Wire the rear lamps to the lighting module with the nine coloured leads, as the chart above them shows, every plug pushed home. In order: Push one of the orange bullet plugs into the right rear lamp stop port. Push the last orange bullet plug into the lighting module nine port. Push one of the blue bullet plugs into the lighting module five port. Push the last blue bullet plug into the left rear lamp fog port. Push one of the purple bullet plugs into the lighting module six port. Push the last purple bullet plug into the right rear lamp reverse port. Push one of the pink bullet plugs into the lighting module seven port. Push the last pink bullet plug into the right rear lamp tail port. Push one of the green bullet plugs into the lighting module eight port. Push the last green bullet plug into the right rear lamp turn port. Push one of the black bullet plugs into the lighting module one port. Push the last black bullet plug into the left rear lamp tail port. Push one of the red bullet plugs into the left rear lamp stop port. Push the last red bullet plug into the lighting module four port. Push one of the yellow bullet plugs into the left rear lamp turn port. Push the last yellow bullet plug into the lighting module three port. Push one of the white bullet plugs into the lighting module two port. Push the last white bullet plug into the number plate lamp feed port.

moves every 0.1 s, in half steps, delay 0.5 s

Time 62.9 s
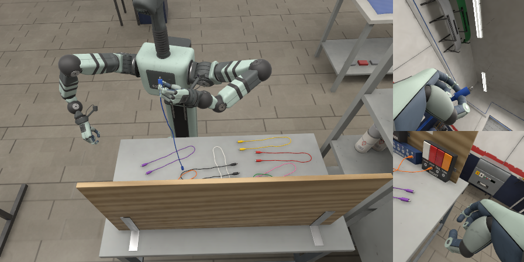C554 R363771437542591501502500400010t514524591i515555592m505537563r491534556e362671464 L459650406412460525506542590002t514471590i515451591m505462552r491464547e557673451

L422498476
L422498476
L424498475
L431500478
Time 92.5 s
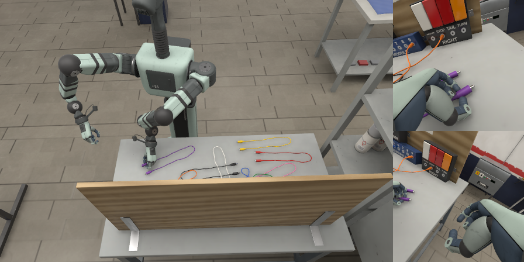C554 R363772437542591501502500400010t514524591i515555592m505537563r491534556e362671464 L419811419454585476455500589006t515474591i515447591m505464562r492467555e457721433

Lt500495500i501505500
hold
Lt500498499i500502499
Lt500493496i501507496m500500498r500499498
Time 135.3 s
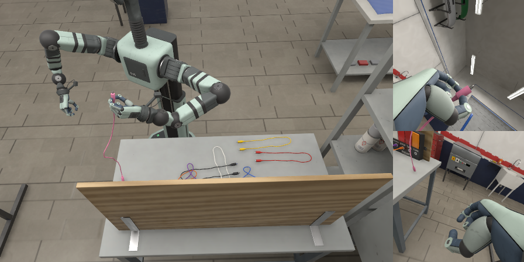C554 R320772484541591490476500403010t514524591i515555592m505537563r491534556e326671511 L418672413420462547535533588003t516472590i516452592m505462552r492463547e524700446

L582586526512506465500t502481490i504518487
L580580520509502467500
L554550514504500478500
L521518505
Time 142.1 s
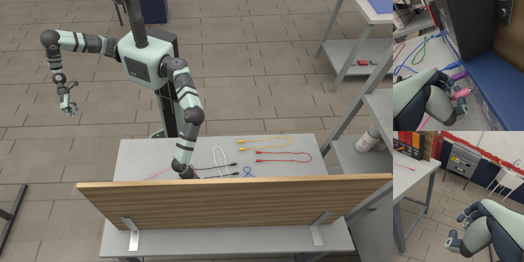C554 R320771485541591489476500403010t514524591i515555592m505537563r491534556e326671511 L503802358497584447401492492002t512471590i516452592m505462553r492463547e491713426

L498492490493498500500
L497494485493498500500t505481489i504518487
L495494482493498500500
L493496480493498500500
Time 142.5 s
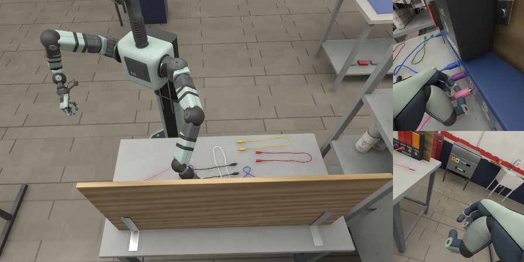C554 R320771485541591490476500403010t514524591i515555592m505537563r491534556e326671511 L503802358497584446401491492002t512471590i516452592m505462553r492463547e491713426

L494496477
hold
hold
L495498486
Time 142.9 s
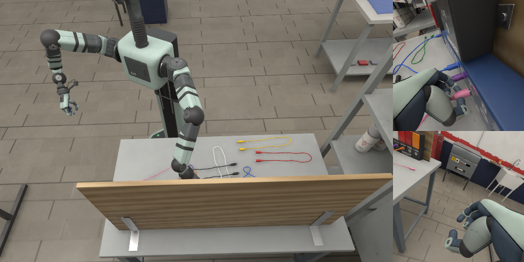C554 R320771485541591489476500403010t514524591i515555592m505537563r491534556e326671511 L503801357498582443401492491002t511471590i515452592m505462553r492463547e490714425

hold
Lt506482490i504518488
L497498492t505487493i503513492m500501502r500501502
L502498499t504497498i501502497m500500505r500501504
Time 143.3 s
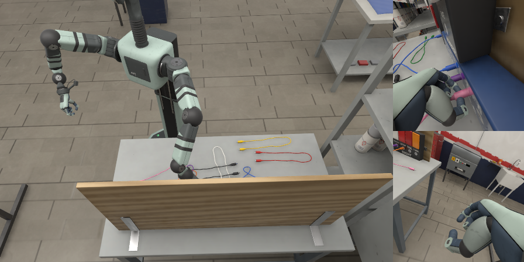C554 R320771485541591489476500403010t514524591i515555592m505537563r491534556e326671511 L502801356499582442401492490002t511471590i515452592m505462553r492463547e489715425

L501498502t503504501i499494500m500502507r500503506
L503494505t503505501i499493500m500501507r500501505
L504480519t502506501i499494500m500501504r500501506
L498462536500502500500t500503500i499495500m500500503r500500506
L472444554500512500500t500501500i500498500m500499502r500500502
L442440567500526500500i500501500m500499501
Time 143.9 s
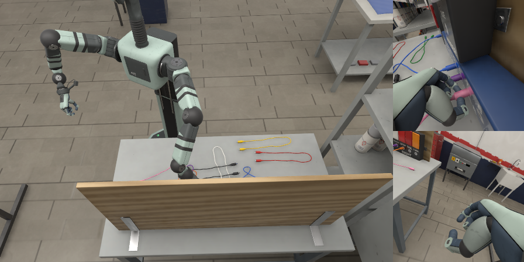C554 R320771485541591490476500403010t514524591i515555592m505537563r491534556e326671511 L502801356499581442401491490003t512472589i515450591m506463556r492464550e490714425

L408458564500540497500
L386482553502550496500
L372498541502556496500
L370504537502560496500
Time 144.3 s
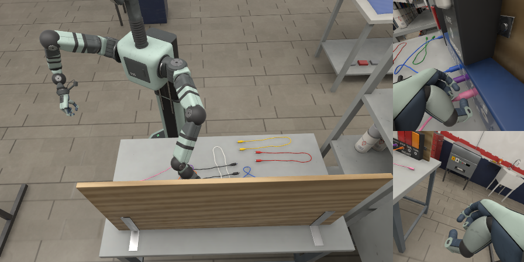C554 R320771484541591490476500403010t514524591i515555592m505537563r491534556e326671511 L502796360498581442401491492011t515477590i514443591m506464562r492466557e497707427

L373506538501564494500
L374504540501566494500e471496491
L373504538499566496500e473498492
L373504538499566496500
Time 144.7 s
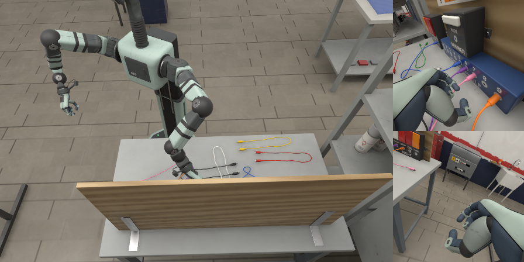C554 R320771485541591489476500403010t514524591i515555592m505537563r491534556e326671511 L482789373482582446403493521011t515477590i514444591m506463563r492466556e498701428

L372504536499564496500
L370504535498560497500
L370508537498558497500
L373514535499552498500
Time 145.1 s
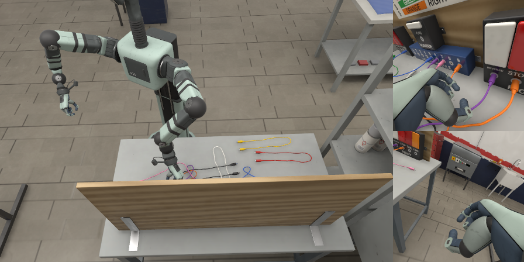C554 R320771485541591490476500403010t514524591i515555592m505537563r491534556e326671511 L454791380464584459422496562011t515477590i514444591m506463563r492466556e491700426

L391526530499540498500
L413542522499528498500
L445550512500514500500
L473548504
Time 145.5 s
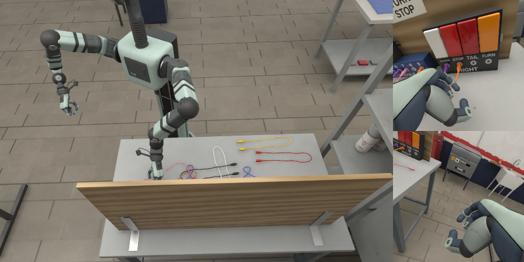C554 R320771485541591490476500403010t514524591i515555592m505537563r491534556e326671511 L427793388453585478456499590011t515477590i514444591m506463563r492466556e480698424

L494530502
hold
L503500500
hold
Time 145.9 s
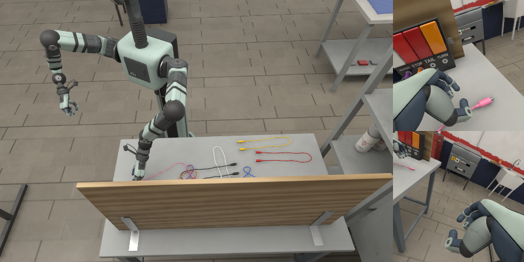C554 R320771485541591490476500403010t514524591i515555592m505537563r491534556e326671511 L406800394450586490481500598011t515477590i514444591m506463563r492466556e466704423

Lt500499500i500501500
L498502501500502500500r500500499
L494504499t500493498i501506498m500500498r500500498
L494506499500504500500t500498500i500502500m499500500r500501500
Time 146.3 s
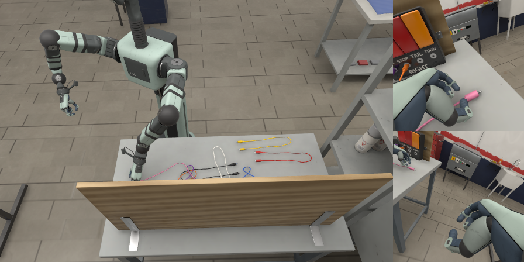C554 R320771485541591490476500403010t514524591i515555592m505537563r491534556e326671512 L404805394449586491481500598011t515477590i514444591m506463563r492466556e464707423

L494508499t500497499i500503499m500500499r500500499
L494508499498502501500t501492497i501507497m500500498r500500498
L493506497498502501500t500501501i500500501m500500501r500500501
L495506496500504500500i500497502r500500501
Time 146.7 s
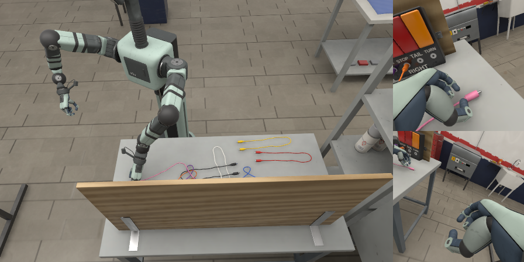C554 R320771485541591489476500403010t514524591i515555592m505537563r491534556e326671512 L403805394449586491482500598009t515476590i515445591m506463562r492466556e464707423

L496508498i499496502
L498508501
L500508503
L501508502
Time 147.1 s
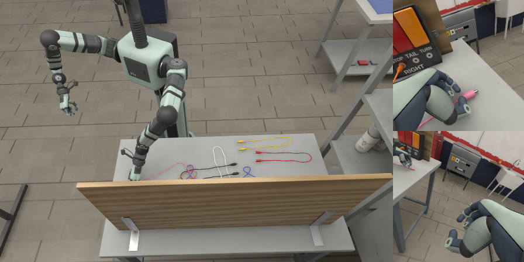C554 R320771485541591489476500403010t514524591i515555592m505537563r491534556e326671512 L402807394449586491484500599000t515469588i516452589m505463560r492466554e462709423

L501508502
L501508502
L500510500
L502510499
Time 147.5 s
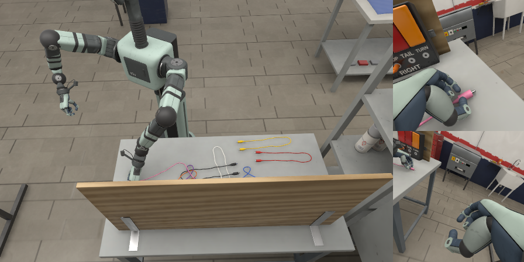C554 R320771485541591490476500403010t514524591i515555592m505537563r491534556e326671512 L401809393449586493486500599006t515474591i515448591m505464563r492466555e461709423

L501510502
L502498503
hold
hold
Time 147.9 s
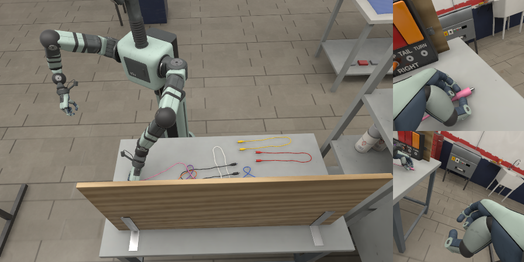C554 R320771485541591489476500403010t514524591i515555592m505537563r491534556e326671512 L400811393449586493486500599006t515474591i515448591m505464563r492466555e460711423

hold
hold
hold
Lt500498500i500501500
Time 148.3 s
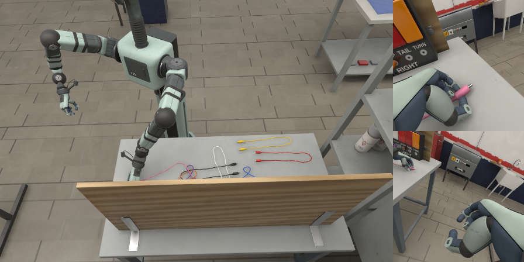C554 R320771485541591489476500403010t514524591i515555592m505537563r491534556e326671511 L400811393449586493486500599006t515474590i515448591m505463562r492466555e460712423

Lt500495500i501504500
L503498500t500494500
Lt500499499i500501499
Lt500495497i500505497m500500498r500500499
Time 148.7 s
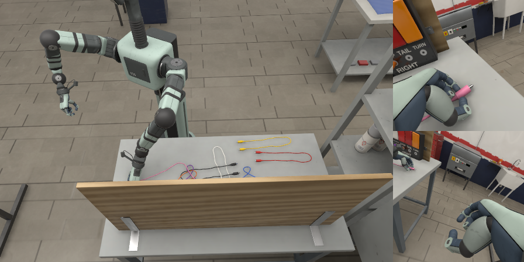C554 R320771485541591490476500403010t514524591i515555592m505537563r491534556e326671512 L400811393449586493486500599006t515474591i515447591m505463562r492466555e460711423

Lt501491494i502509494m500500497r500500497
Lt501492496i502508496
Lt501495498i501505498m500500497r500500498
Lt500496499r500500498
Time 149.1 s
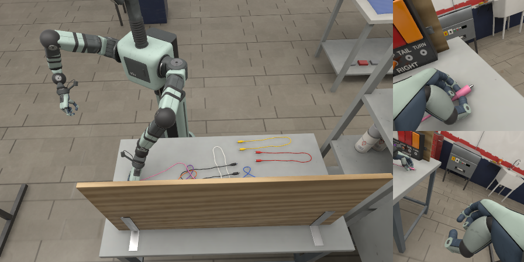C554 R320771485541591489476500403010t514524591i515555592m505537563r491534556e326671512 L400811393449586493486500599003t515472591i515449592m505463563r492466555e460711423

Lm500500497r500500498
Lr500500498
hold
Lt501496498m500500498r500499498
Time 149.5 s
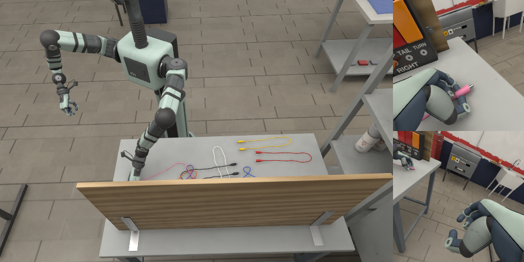C554 R320771485541591490476500403010t514524591i515555592m505537563r491534556e326671512 L400811393449586493486500599002t515471590i516450591m505463560r492466553e460711423

hold
hold
Lm500499498r500499498
L503500500
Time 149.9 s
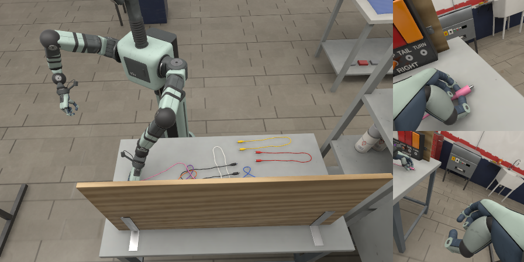C554 R320771485541591489476500403010t514524591i515555592m505537563r491534556e326671512 L400811393449586493486500599002t514471590i516449591m505463557r492466551e460711423

hold
hold
L503498500
hold
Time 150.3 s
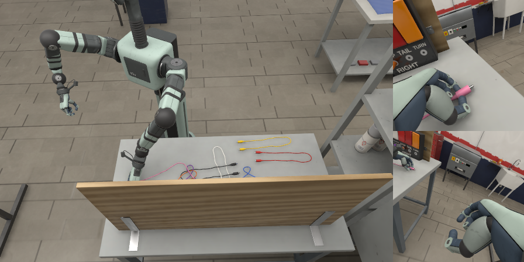C554 R320771485541591489476500403010t514524591i515555592m505537563r491534556e326671512 L400811393449586493486500599003t515471590i516449591m505463554r492465548e460711423

L503490500500498500500t501493497i501506497
L501468502500494500500t501492496i501508496
L503446500501484502500t501491496
L510432498505462504500
L524432493508442504500i502509496
L539442482507432507500t502489495i502511495
L550462477507430507500t502487493i502513493
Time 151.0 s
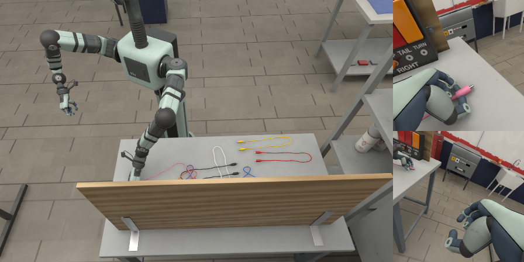C554 R320771485541591490476500403010t514524591i515555592m505537563r491534556e326671512 L401811393449586493485500599003t515471590i516450591m505462553r492464547e460711423

L555478474506430508500t503485492i503514492e470508502
L555490474506432508500t503483491i502515490e459494507
L555498474504432509500t503482489i502517488e448486510
L555502471503430508500i504517489e449484514
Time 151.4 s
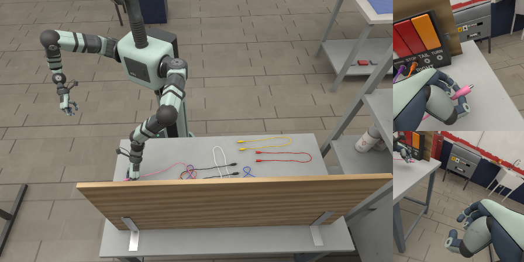C554 R320771485541591489476500403010t514524591i515555592m505537563r491534556e326671512 L403799392450585483462496592002t515471590i515450591m505462553r492464547e462707423

L556506468503430508500e449492514
L552514463501432509500t503482490e450502516
L546522458500436510500e452524514
L537528455499448508500
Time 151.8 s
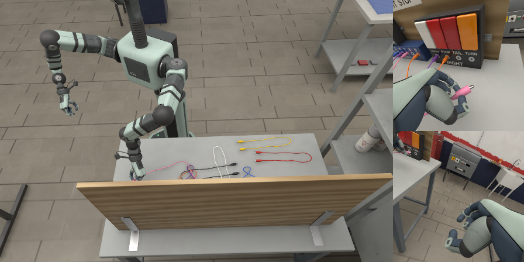C554 R320771485541591490476500403010t514524591i515555592m505537563r491534556e326671512 L415793385460583462420488559001t515470590i515450591m505462553r492464547e455706424

L523536460500468503500
L513534469500486500500t503483490i504516489m500500499
L504518485t502485492i503514491
L503502498498498501500t501490495i502511494r500499499
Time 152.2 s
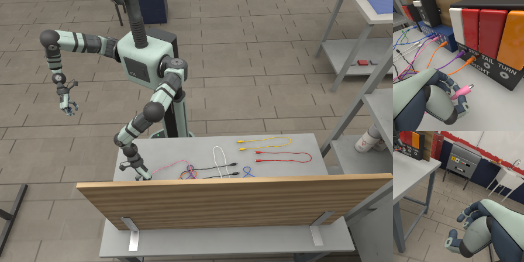C554 R320771485541591489476500403010t514524591i515555592m505537563r491534556e326671512 L425794378475582448403483520001t515470590i515450591m505462553r492464547e448705426

L502498503t501493497i502508496
hold
hold
hold
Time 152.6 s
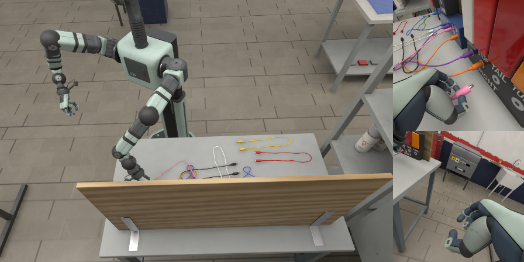C554 R320771485541591490476500403010t514524591i515555592m505537563r491534556e326671512 L430801369487581443402480494001t515470590i515450591m505462553r492464547e441714429

L502500486503506500500
L502500472504510499500
L502500462506510501500
L502502464506508501500
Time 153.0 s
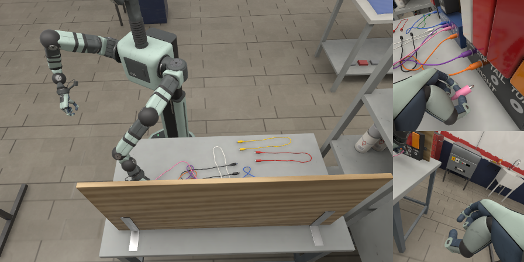C554 R320771485541591489476500403010t514524591i515555592m505537563r491534556e326671512 L430802369487580442402479493002t515471590i516450591m505462552r492463546e441715429

L502500472503506500500
L502500482
L504496488
L504496492
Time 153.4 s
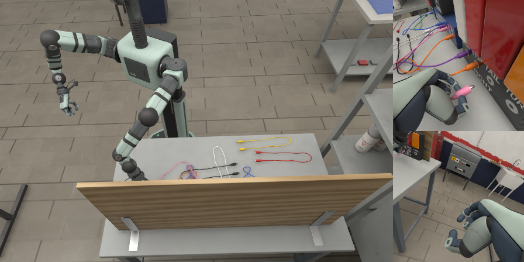C554 R320771485541591489476500403010t514524591i515555592m505537563r491534556e326671512 L430802365485582445402480497002t515471590i517450591m505462552r492463546e440717429

hold
Lt503490495i501510494r500500501
Lt503488494i501512493
Lt503486493i502513491
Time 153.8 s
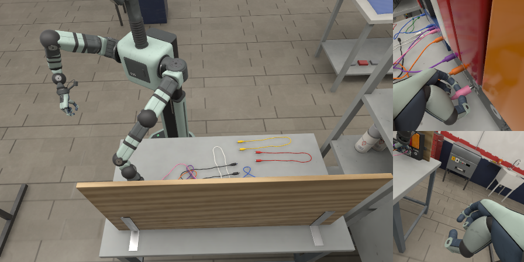C554 R320771485541591490476500403010t514524591i515555592m505537563r491534556e326671512 L429803359482583447402479500002t515471590i517450591m505462552r492463546e438721431

L503496498t503483491i501516489
L504494495497498500500t503482490i502517488
L506492491496496501500t504482490i504516490
L506490488496494501500
